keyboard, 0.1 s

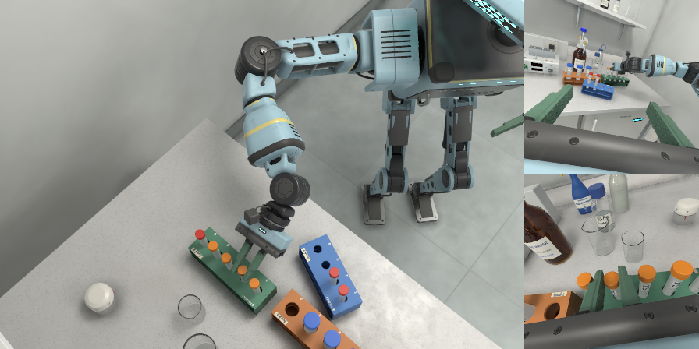R -91 1056 328, -52 51 -69, -80 0 60, 21. L 481 915 524, -92 9 -38, -39 -6 92, 110. Camera 1175, -4 88 47, 100 4 0

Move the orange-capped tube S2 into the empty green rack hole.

R> z15
